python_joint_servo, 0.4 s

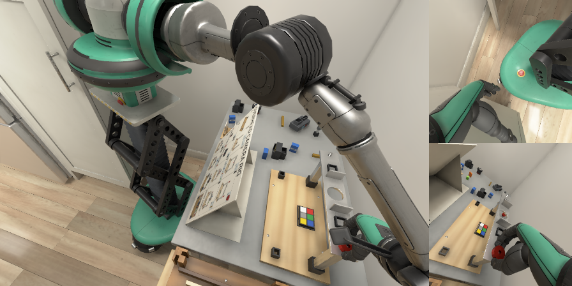R joints 45 109 -130 49 29 74 52, 0 -749 1016, 0 -1 -100, 97 24 0, 26, tips 16 25 126, 25 64 126, 7 66 126, -10 40 66, -22 39 60. L joints -1 8 -3 22 31 -27 -38, 70 270 516, -64 5 -76, -74 23 64, 96, tips 15 12 123, 21 -106 124, 4 -106 125, -13 -107 122, -28 -104 102. Torso joints 410. Base. Camera -311 -604 1484, 54 44 -72, 65 -76 3
right.servo_j([0.789, 1.905, -2.276, 0.847, 0.499, 1.293, 0.900])
right.gripper.move(0.026)
right.move_thumb(0.016, 0.025, 0.126)
right.move_index(0.025, 0.064, 0.126)
right.move_middle(0.007, 0.066, 0.126)
right.move_ring(-0.010, 0.040, 0.066)
right.move_little(-0.022, 0.039, 0.060)
left.servo_j([-0.015, 0.139, -0.053, 0.378, 0.538, -0.473, -0.656])
left.gripper.move(0.096)
left.move_thumb(0.015, 0.012, 0.123)
left.move_index(0.021, -0.106, 0.124)
left.move_middle(0.004, -0.106, 0.125)
left.move_ring(-0.013, -0.107, 0.122)
left.move_little(-0.028, -0.104, 0.102)
torso.move(0.410)
base.move(0.000, 0.000, 0.000)

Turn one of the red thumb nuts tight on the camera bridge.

right.servo_j([0.718, 2.015, -2.169, 1.059, 0.559, 1.053, 1.039])
right.gripper.move(0.007)
right.move_thumb(0.019, 0.062, 0.109)
right.move_index(0.021, 0.046, 0.119)
right.move_middle(0.006, 0.049, 0.118)
right.move_ring(-0.010, 0.040, 0.063)
right.move_little(-0.021, 0.039, 0.058)
